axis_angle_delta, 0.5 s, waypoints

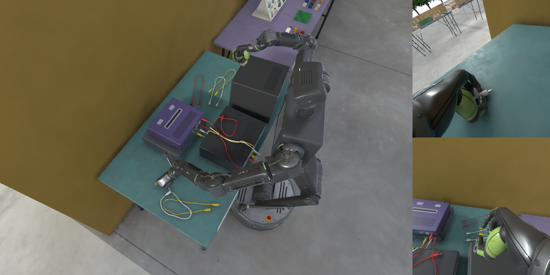R 380 -338 414, 21 37 -91, 87 -50 -1, 11, tips 17 29 106, 17 66 108, 6 44 74, -10 40 66, -21 39 59. L 645 297 -3, 23 -15 -96, -52 -85 1, 0, tips 18 -35 106, 19 -56 108, 6 -44 64, -10 -41 57, -22 -41 52. Base. Camera 246 725 1391, 15 -49 -86, -96 -28 0

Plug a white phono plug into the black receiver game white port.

right position: 0.0 0.0 0.0; gripper: 1.1; thumb: 0.0 0.0 0.0; index: 0.0 0.0 0.0; middle: 0.0 0.0 0.0; ring: 0.0 0.0 0.0; little: 0.1 0.0 0.0
left position: 0.0 0.0 1.4; rotation: -0.11 0.98 -0.16 0.3; thumb: 0.2 -1.7 -1.0; index: 0.3 1.6 -1.1; middle: 0.0 -0.1 -0.1; ring: 0.0 -0.1 -0.1; little: 0.0 0.0 -0.1
base: 0.0 0.0 0.0
